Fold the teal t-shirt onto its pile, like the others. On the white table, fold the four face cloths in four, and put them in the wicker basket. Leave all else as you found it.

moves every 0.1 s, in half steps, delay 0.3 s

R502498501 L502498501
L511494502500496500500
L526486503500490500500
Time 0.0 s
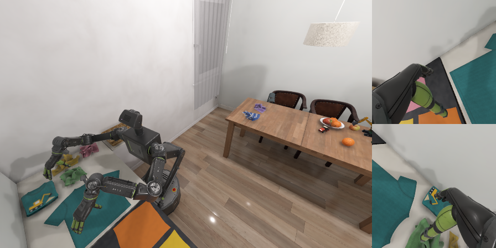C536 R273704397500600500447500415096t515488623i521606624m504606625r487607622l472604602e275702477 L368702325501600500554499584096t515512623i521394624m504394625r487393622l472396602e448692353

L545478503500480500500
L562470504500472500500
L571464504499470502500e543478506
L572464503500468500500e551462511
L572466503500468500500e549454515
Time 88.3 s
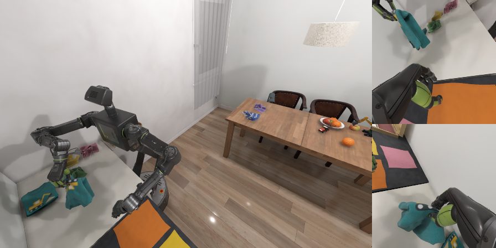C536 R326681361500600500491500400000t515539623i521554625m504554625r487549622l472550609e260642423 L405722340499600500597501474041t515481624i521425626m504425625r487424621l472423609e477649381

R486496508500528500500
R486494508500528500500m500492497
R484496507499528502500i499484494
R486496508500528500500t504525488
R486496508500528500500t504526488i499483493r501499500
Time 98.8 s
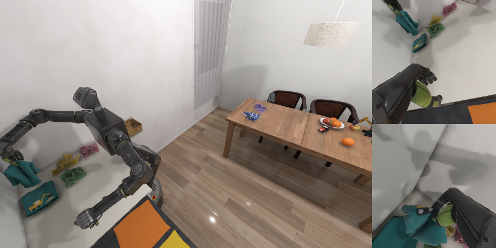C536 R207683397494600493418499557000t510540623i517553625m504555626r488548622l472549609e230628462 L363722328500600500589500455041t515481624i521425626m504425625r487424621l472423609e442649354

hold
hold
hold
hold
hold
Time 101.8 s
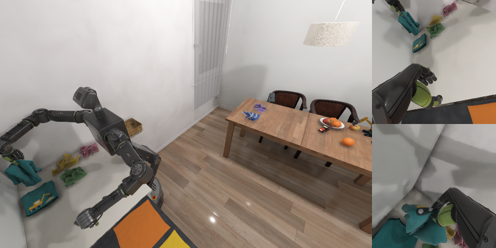C536 R200687403502600492418506557000t510540623i517553625m504555626r488548622l472549609e228631468 L363722328500600500589500455041t515481624i521425626m504425625r487424621l472423609e442649354

R501534503e499512495
R504534500e500506496
R511528493
R519520488
R523518484
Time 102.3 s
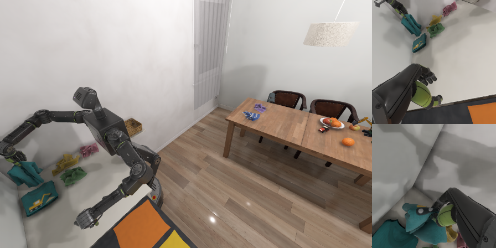C536 R197695405504600491418508557000t510540623i517553625m504555626r488548622l472549609e227634471 L363722328500600500589500455041t515481624i521425626m504425625r487424621l472423609e442649354

R524516482
R525516480
R524516482
R524518482
R523518484
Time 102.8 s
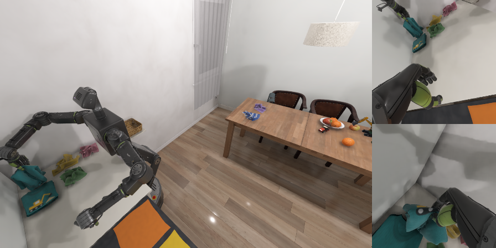C536 R202701401504600491418508557000t510540623i517553625m504555626r488548622l472549609e227636467 L363722328500600500589500455041t515481624i521425626m504425625r487424621l472423609e442649354

R523518484
R523518484
R524518482
R523520484
R523520484
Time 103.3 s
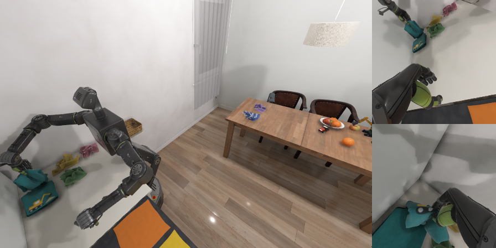C536 R209707395504600491418508557000t510540623i517553625m504555626r488548622l472549609e229639461 L363722328500600500589500455041t515481624i521425626m504425625r487424621l472423609e442649354

R523520484
R523520484e510506476
R523520484
R522518483
R521518484
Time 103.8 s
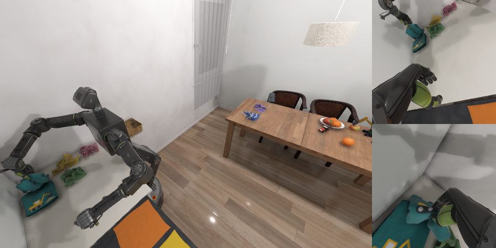C536 R215713390504600491418508557000t510540623i517553625m504555626r488548622l472549609e230643455 L363722327500600500589500455041t515481624i521425626m504425625r487424621l472423609e442649354

R519514488
R514510492
R506504497
hold
hold
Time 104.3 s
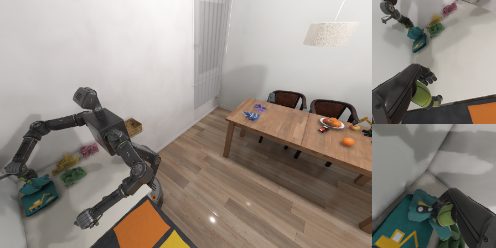C536 R221718385504600491418508557000t510540623i517553625m504555626r488548622l472549609e233645448 L363722327500600500589500455041t515481624i521425626m504425625r487424621l472423609e442649354

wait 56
R505502499
R510506494
R516512488
R520516486
R522518483
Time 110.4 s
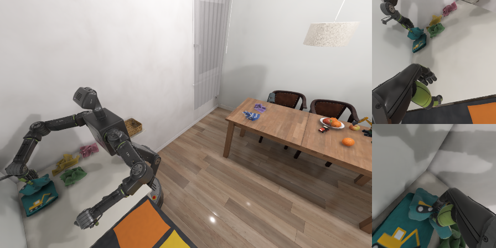C536 R222719384504600491418508557000t510540623i517553625m504555626r488548622l472549609e233646447 L363722328500600500589500455041t515481624i521425626m504425625r487424621l472423609e442649354

R522516483
R521518484
R521518484
R522516483e518508473
R522516483
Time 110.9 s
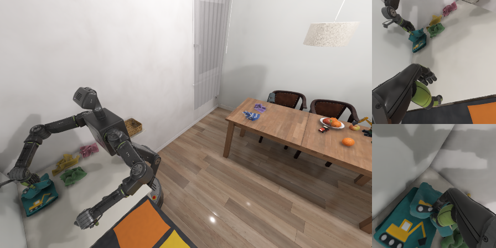C536 R227723380504600491418508557000t510540623i517553625m504555626r488548622l472549609e236649442 L363722327500600500589500455041t515481624i521425626m504425625r487424621l472423609e442649354

R522516483
R523518484503500499500
R524514482
R522514483504500500500
R522514483
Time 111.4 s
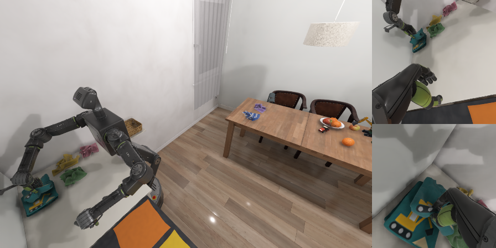C536 R233729374504600491418508557000t510540623i517553625m504555626r488548622l472549609e241652436 L363722327500600500589500455041t515481624i521425626m504425625r487424621l472423609e442649354

R524514482504500500500
R524516482504500500500
R522514483
R517510487502500501500
R514508492502500501500
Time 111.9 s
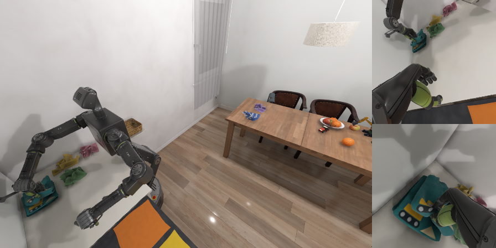C536 R239733369503600496418505557000t510540623i517553625m504555626r488548622l472549609e247656428 L363722327500600500589500455041t515481624i521425626m504425625r487424621l472423609e442649354

hold
R503500499
R499498502500500500500
R501498503
hold
